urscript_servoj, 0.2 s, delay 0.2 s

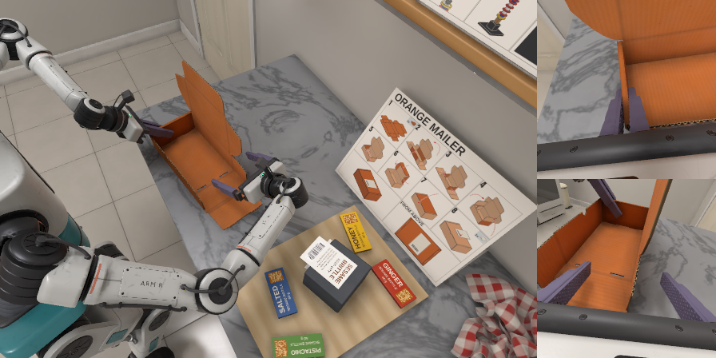R joints 47 40 -44 63 -62 78 -87, 543 -164 841, 3 89 -46, 100 -2 1, 128. L joints 89 36 -112 124 -149 71 96, 504 95 844, 67 -11 -73, -16 -99 0, 9. Torso joints 316. Base. Camera 148 -666 1694, 42 39 -82, 67 -74 0
servoj([0.8189, 0.7023, -0.7662, 1.1011, -1.0777, 1.3667, -1.5180]) # right
rq_move(1) # right
servoj([1.5562, 0.6278, -1.9473, 2.1642, -2.5968, 1.2393, 1.6783]) # left
rq_move(237) # left
set_torso([0.316])
set_base([0.000, 0.000, 0.0000])

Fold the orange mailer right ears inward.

servoj([0.9536, 0.6925, -0.8465, 0.9602, -1.1564, 1.6128, -1.6510]) # right
servoj([1.5559, 0.6257, -1.9474, 2.1638, -2.5975, 1.2428, 1.6794]) # left
rq_move(254) # left
set_base([0.000, 0.000, 0.0003])
